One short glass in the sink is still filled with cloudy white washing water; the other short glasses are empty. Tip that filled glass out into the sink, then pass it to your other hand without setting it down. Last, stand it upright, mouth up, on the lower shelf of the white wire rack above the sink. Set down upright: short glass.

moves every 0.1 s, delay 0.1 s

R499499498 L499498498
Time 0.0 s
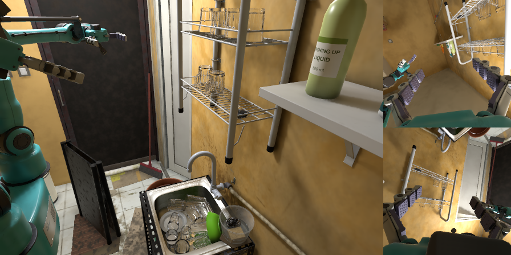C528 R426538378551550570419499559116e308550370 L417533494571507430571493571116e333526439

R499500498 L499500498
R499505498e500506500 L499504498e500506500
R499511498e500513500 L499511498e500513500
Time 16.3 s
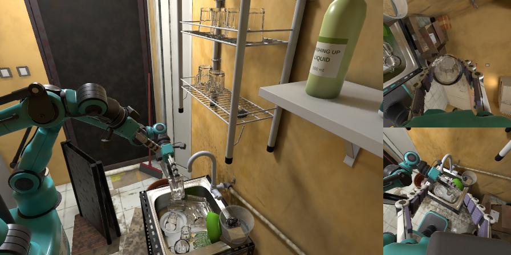C528 R466603408541576550569510428092e343573336 L485656423534552422508415447063e372582441

R514511523485477482500 L494431516527521479500
R514511523486477482494 L494430517526522480500
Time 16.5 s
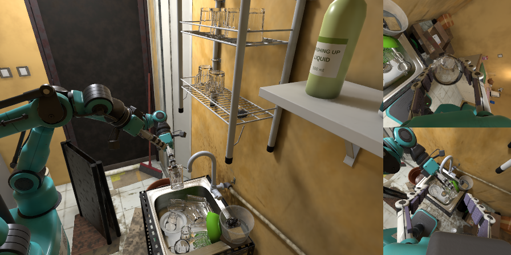C528 R468605412542576549578497438092e345572336 L485645425531560427492425435063e367579439

R513511523486478482500 L494431518525523482500
R512510522487479483500 L494434518523522484500
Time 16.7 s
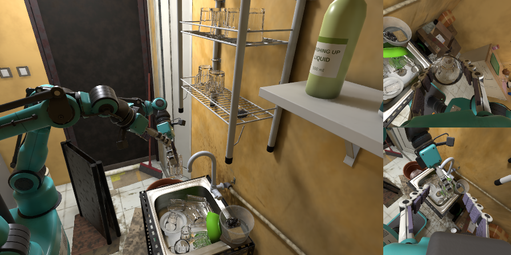C528 R471607415544576548584484449086e348572337 L484634428529568432476437426063e364578438

R509508519489483486500 L495445515519519487500
R507506514492488490500 L496459512514514490500
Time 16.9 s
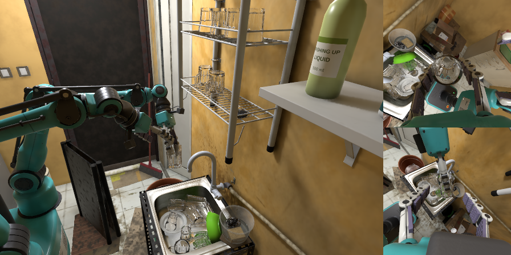C528 R473609419545575548588473460086e350571337 L483624431527574438462449423063e364578438

R503503508496493494500 L497476507
hold
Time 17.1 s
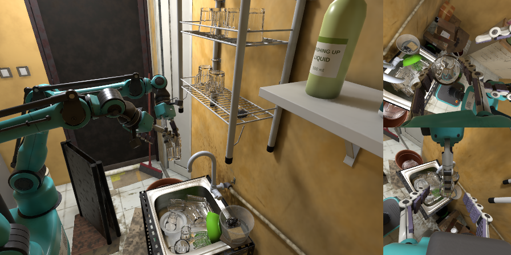C528 R474610421546575548588468466086e351571338 L483619433526577441455456422063e364578438

hold
hold
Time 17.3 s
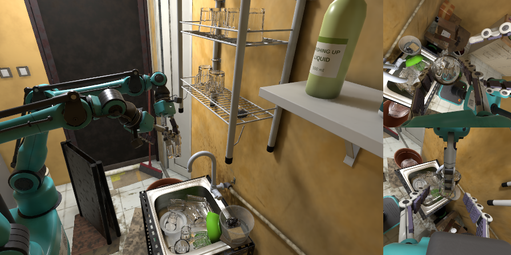C528 R474610421546575548588467466086e351571338 L482619433526577441454456422063e364578438

R499498499500500500500
hold
